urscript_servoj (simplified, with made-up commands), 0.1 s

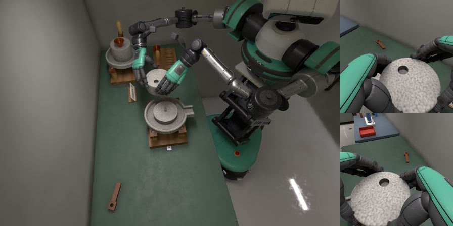R joints 64 59 -42 85 109 -74 3, 538 -239 288, -28 53 -80, 89 46 -1, 96, tips 9 -9 123, 17 108 123, 1 100 125, -12 97 122, -28 98 106. L joints 90 -2 -80 88 37 -91 124, 514 -193 287, 25 -47 -85, -87 -49 1, 96, tips 4 9 122, 17 -108 122, 1 -102 125, -13 -100 121, -28 -100 105. Torso joints 259. Base. Camera 852 350 976, -32 -46 -83, -82 57 0
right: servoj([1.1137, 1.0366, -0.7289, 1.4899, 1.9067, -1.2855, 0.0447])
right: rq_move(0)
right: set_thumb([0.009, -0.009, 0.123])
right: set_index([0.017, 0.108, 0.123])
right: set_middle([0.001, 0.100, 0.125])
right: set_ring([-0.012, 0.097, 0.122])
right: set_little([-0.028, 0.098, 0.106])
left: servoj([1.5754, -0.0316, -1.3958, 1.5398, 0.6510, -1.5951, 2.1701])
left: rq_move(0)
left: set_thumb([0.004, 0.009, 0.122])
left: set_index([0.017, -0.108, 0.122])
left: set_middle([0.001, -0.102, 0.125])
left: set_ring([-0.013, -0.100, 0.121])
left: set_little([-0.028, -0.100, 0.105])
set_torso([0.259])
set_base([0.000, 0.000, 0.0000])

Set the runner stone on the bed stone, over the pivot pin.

right: servoj([1.1155, 1.0305, -0.7319, 1.5080, 1.9138, -1.2957, 0.0417])
right: rq_move(35)
right: set_thumb([0.016, 0.035, 0.123])
right: set_index([0.020, 0.079, 0.129])
right: set_middle([0.004, 0.084, 0.125])
right: set_ring([-0.012, 0.098, 0.122])
left: servoj([1.5815, -0.0346, -1.3903, 1.5328, 0.6488, -1.5799, 2.1582])
left: rq_move(31)
left: set_thumb([0.015, -0.032, 0.123])
left: set_index([0.020, -0.085, 0.126])
left: set_middle([0.004, -0.083, 0.125])
left: set_ring([-0.012, -0.100, 0.121])
left: set_little([-0.028, -0.099, 0.105])
set_base([-0.007, -0.031, 0.1124])
